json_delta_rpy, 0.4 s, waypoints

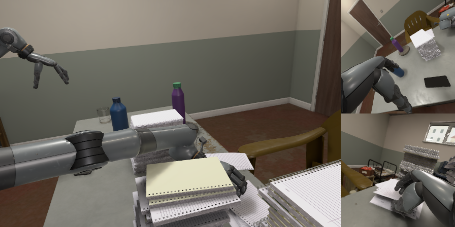R 648 -660 802, 22 -52 -82, -40 -82 41, 27, tips 17 25 124, 26 69 125, 6 69 125, -14 68 121. L 597 115 1128, -1 0 -100, -86 50 1, 96, tips 17 13 122, 29 -106 123, 6 -107 125, -18 -107 121. Camera 7 -822 1300, 80 49 -33, 49 -87 -8

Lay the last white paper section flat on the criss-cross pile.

{"right": {"position": {"x": 5.6, "y": 10.1, "z": 4.0}, "grip": 0.28, "thumb": {"thumb_x": 0.0, "thumb_y": 0.5, "thumb_z": 0.2}, "index": {"index_x": 0.4, "index_y": -0.3, "index_z": 0.1}, "middle": {"middle_x": 0.0, "middle_y": -0.3, "middle_z": 0.1}, "ring": {"ring_x": -0.2, "ring_y": -0.5, "ring_z": 0.3}}, "left": {"position": {"x": 0.7, "y": 0.1, "z": -1.1}}}
